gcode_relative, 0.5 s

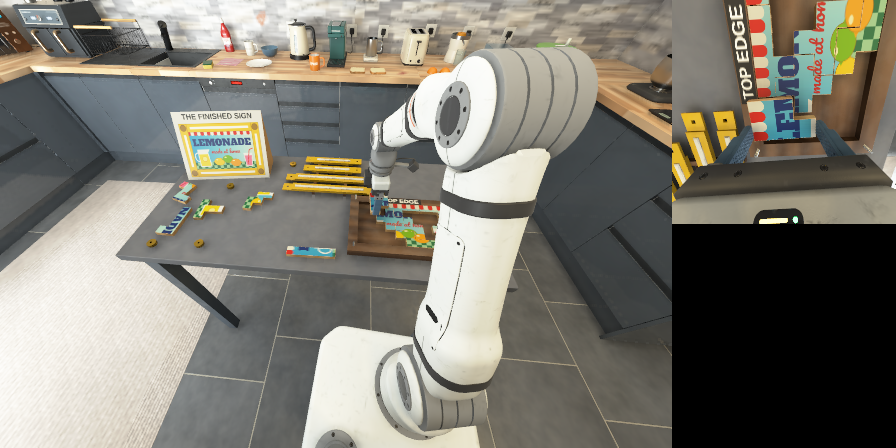R 540 116 76, 0 0 -100, -99 -11 0, 88. Base. Head 9 50. Camera -1 162 594, 63 10 -77, 15 -99 0

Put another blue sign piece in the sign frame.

G91 G1 X-1.8 Y3.5 Z-16.3 A-0.1 B-0.1 C-0.8 S78.3
